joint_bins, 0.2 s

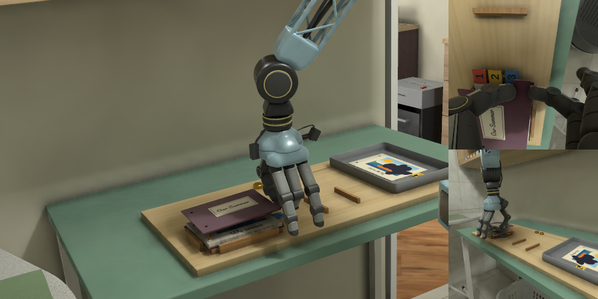R joints -28 33 33 117 -37 37 -113, 413 465 76, 8 0 -100, -94 -33 -7, 18, tips 0 -24 159, 30 95 176, 0 18 161, -30 95 177. Torso joints 476. Camera -702 654 574, 95 -6 -31, -10 -99 -9

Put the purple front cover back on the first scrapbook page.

129 128 128 129 127 127 126 6 128 128 128 128 128 128 128 128 128 128 128 128 128
